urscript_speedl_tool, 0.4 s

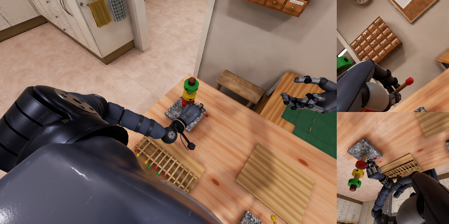R 378 345 289, -93 0 36, -11 95 -29, 42, tips 15 18 125, 24 76 126, 7 75 125, -9 40 66, -21 39 59. L 161 634 385, 51 64 58, -48 77 -43, 3, tips 16 -38 125, 24 -56 126, 6 -56 126, -10 -43 56, -22 -42 51. Base. Head 38 59. Camera 762, 0 86 52, 100 0 0

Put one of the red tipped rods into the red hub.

speedl(in_tool([0.000, 0.000, 0.000, 0.00, 0.00, 0.00]), a=5) # right
rq_move(143) # right
set_thumb([0.000, 0.000, 0.000]) # right
set_index([0.000, 0.000, 0.000]) # right
set_middle([0.000, 0.000, 0.000]) # right
set_ring([0.000, 0.000, 0.000]) # right
set_little([0.000, 0.000, 0.000]) # right
speedl(in_tool([-0.001, 0.000, 0.000, -0.02, 0.01, -0.01]), a=5) # left
rq_move(255) # left
set_thumb([-0.003, 0.002, 0.001]) # left
set_index([0.000, 0.000, 0.000]) # left
set_middle([0.000, 0.000, 0.000]) # left
set_ring([0.000, 0.000, 0.000]) # left
set_little([0.000, 0.000, 0.000]) # left
set_base([0.000, 0.000, 0.000])
set_head([0.00, 0.00])
